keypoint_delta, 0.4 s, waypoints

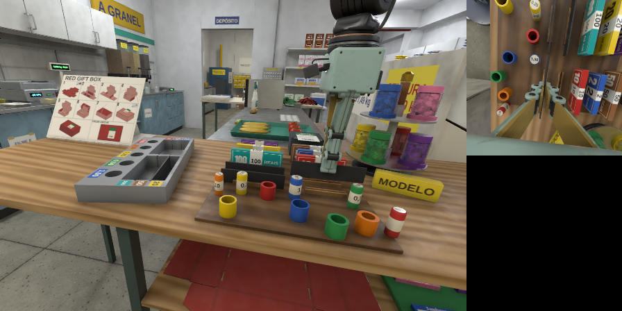R 234 180 462, 1 100 0, 21 0 98, 3. Camera 275, 1 34 94, 100 -4 0

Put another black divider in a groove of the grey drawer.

R423451511496500504502500493
